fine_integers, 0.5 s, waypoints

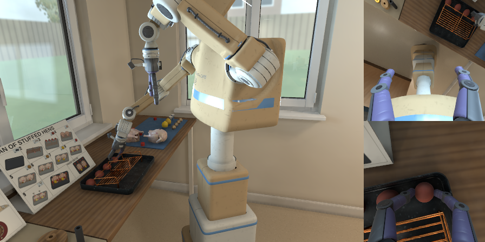R 487 -416 20, 33 -29 -90, -67 -74 -1, 37, tips 0 -27 146, 0 27 146. L 284 -20 453, 0 0 -100, 0 -100 0, 126, tips 0 75 146, 0 -74 147. Base. Camera 391 902 659, -22 -92 -32, -97 24 -3
48707,-41586,2023,27277,-10458,6323,3680,0,-2682,14557,0,2658,14605,28371,-1976,45304,-31411,10,10,12610,0,7455,14602,0,-7401,14657,0,0,0

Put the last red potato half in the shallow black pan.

48688,-41600,1932,27289,-10462,6331,4931,0,-3437,14599,0,3372,14630,28424,-2004,45277,-31400,10,3,12610,0,7455,14602,0,-7401,14657,1,-7,-5
